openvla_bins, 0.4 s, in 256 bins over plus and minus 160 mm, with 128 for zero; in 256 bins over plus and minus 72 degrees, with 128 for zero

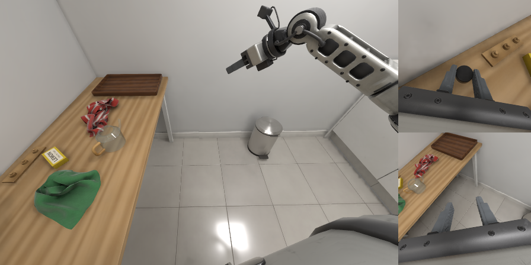R 122 -222 502, -55 6 83, 69 -53 50, 47. L -762 241 494, -55 2 84, 71 -51 48, 32. Base. Camera 576, 0 -69 -73

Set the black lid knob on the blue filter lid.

128 128 128 128 128 128 108 130 75 73 127 138 138 52 128 128 128
